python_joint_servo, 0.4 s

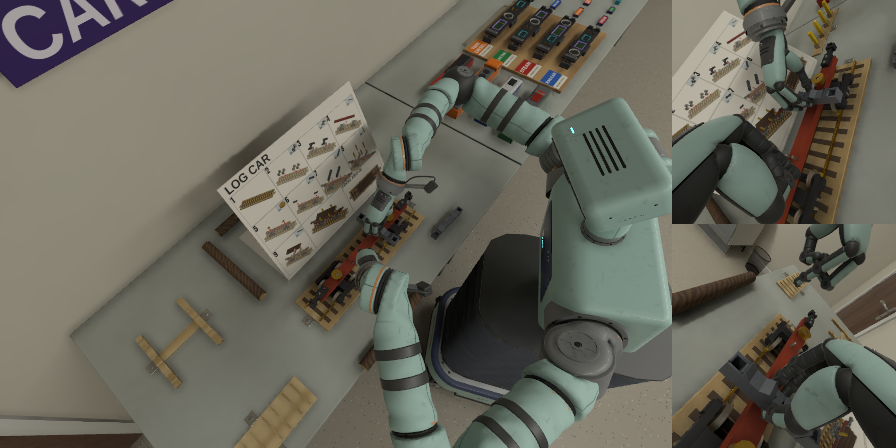R joints 102 52 -66 108 108 -70 36, 504 11 942, -1 0 -100, 42 91 0, 11, tips 12 26 104, 20 49 106, 5 49 105. L joints 86 77 -44 117 124 -82 29, 493 154 992, 0 0 -100, -53 85 0, 0, tips 18 -37 67, 15 -40 105, 5 -37 62. Torso joints 137. Base. Camera 451 435 1711, 17 -46 -87, -96 -28 -4
right.servo_j([1.778, 0.902, -1.148, 1.881, 1.884, -1.230, 0.621])
right.gripper.move(0.011)
right.move_thumb(0.012, 0.026, 0.104)
right.move_index(0.020, 0.049, 0.106)
right.move_middle(0.005, 0.049, 0.105)
left.servo_j([1.508, 1.348, -0.763, 2.046, 2.168, -1.433, 0.504])
left.gripper.move(0.000)
left.move_thumb(0.018, -0.037, 0.067)
left.move_index(0.015, -0.040, 0.105)
left.move_middle(0.005, -0.037, 0.062)
torso.move(0.137)
base.move(0.000, 0.000, 0.000)

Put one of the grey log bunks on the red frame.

right.servo_j([1.772, 0.902, -1.151, 1.883, 1.874, -1.225, 0.624])
right.gripper.move(0.000)
right.move_thumb(0.015, 0.051, 0.094)
right.move_index(0.018, 0.036, 0.101)
right.move_middle(0.004, 0.038, 0.100)
left.servo_j([1.509, 1.347, -0.763, 2.045, 2.168, -1.434, 0.504])
left.move_thumb(0.018, -0.037, 0.068)
left.move_index(0.015, -0.039, 0.105)
